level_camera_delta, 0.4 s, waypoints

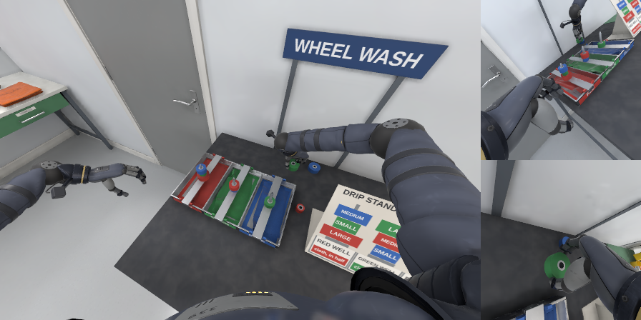R 253 627 500, 6 99 -9, 84 0 53, 51, tips 15 14 125, 23 81 125, 7 81 126, -10 42 56, -22 42 51. L -402 548 325, 35 93 -6, -75 25 -61, 60, tips 15 -9 124, 21 -84 125, 4 -84 125, -13 -84 122, -27 -86 109. Base. Head -8 50. Camera 714, 0 77 64, 100 0 0

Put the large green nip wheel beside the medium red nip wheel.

R447464480499490500485t501514499i499493500m500492499r500501500l501499500 L500500500500500500499t500500500i500500500m500500500r500501500l500501501 B500500500
